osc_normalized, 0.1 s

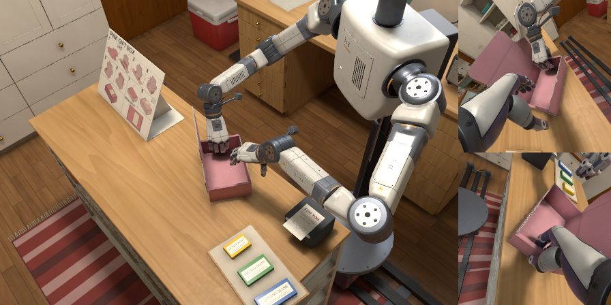R 500 -210 871, -1 -17 -99, 9 98 -17, 4, tips 17 39 123, 21 58 125, 6 57 123, -12 57 120, -28 58 109. L 463 16 994, 4 -7 -100, -52 85 -8, 83, tips 15 2 124, 21 -96 126, 4 -95 125, -12 -98 122, -28 -96 107. Base. Camera 732 832 2092, -15 -62 -77, -95 32 -7

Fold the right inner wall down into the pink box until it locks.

[0.024, 0.005, 0.003, -0.002, -0.005, 0.009, 1.00, -0.008, -0.057, 0.030, 0.003, 0.031, 0.015, -0.001, 0.030, 0.017, 0.000, 0.000, 0.000, 0.000, 0.000, 0.000, 0.009, 0.032, -0.006, 0.003, 0.006, 0.105, -0.56, 0.000, -0.036, 0.003, 0.000, 0.018, 0.004, 0.000, 0.000, 0.000, 0.000, 0.000, 0.000, 0.000, 0.000, 0.000, 0.000, 0.000, 0.000]
